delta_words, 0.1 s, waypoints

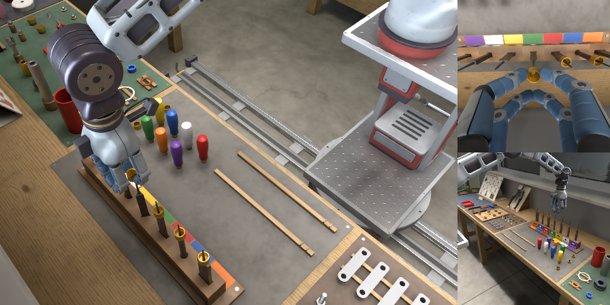R -181 581 410, 0 100 -1, 69 0 -72, 14, tips 18 -15 146, 18 15 147, -18 4 146, -18 -7 146. Camera 786, 0 78 63, 100 0 0

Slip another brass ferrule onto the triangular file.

R right 2 down 7 away 2 tipaway 0 close 14t500506498i500490497m500490495r500509496
